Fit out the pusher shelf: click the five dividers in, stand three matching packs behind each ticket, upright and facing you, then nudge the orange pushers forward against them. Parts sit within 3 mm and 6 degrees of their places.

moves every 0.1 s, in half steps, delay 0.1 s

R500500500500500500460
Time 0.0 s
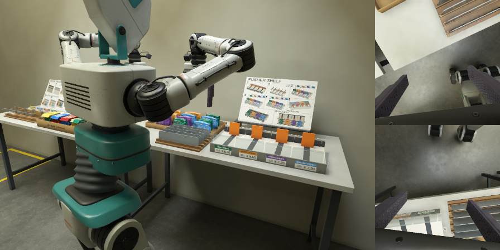C518 R512565520500600500428500569128e541510452 L433568582500600500572500431128e361499562

R495504504500508500460
R489510510500522500460
R481518519500536500500
R474524526500550500500
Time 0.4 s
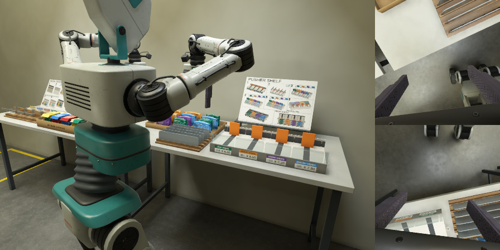C518 R510566522500600500436500577122e541510453 L433568582500600500572500431128e361499562

R470528529500558500460
R468530529500560500460
R468530529502560501460
R470530529502560501477e479494527
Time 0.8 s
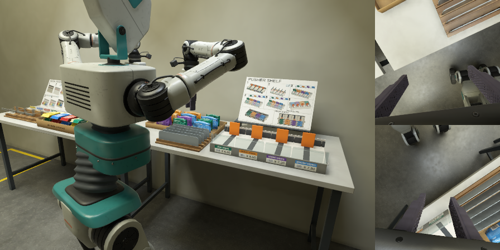C518 R504573528500600499474501597040e537510460 L433568582500600500572500431128e361499562

R470528529500560500500
R468528529500560500500
R469530530503560499500
R469528530503560499500
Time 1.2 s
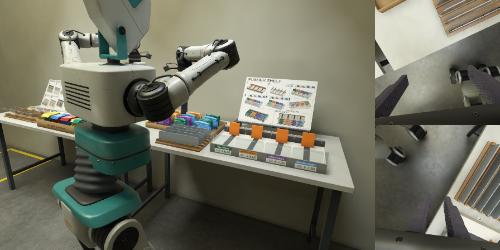C518 R498578533500600499514501599028e531510467 L433568582500600500572500431128e361499562

R470528529500560500500
R470528529500558500500
R475524525502548501500
R481516516502534501500
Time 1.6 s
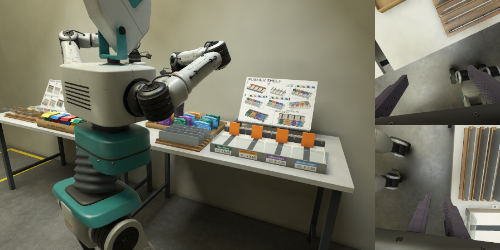C518 R490585541500600500560500580028e525511474 L433568582500600500572500431128e361499562

R490510508500520500500
R498504503500508500500
hold
R500498500
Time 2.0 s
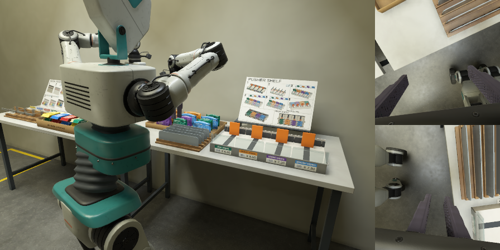C518 R488587542500600500570500572028e523512476 L433568582500600500572500431128e361499562

hold
hold
B501500501
B507500505
B519500512
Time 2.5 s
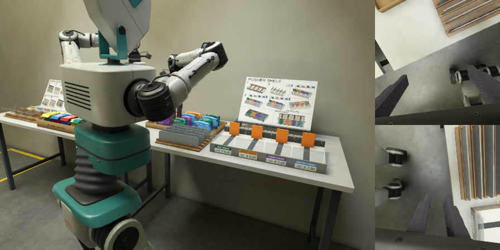C518 R488587543500600500569500572028e523512476 L433568582500600500573500431128e360499562

B531501519
B542501526
L501502503 B551501532
B558502537
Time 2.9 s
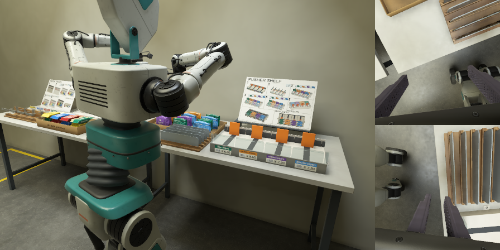C518 R492587558500600500565500576028e530511490 L434568593500600500577500436128e363499567

R499502502 B562502539
L499502502 B564502540
B562502540
B558503538
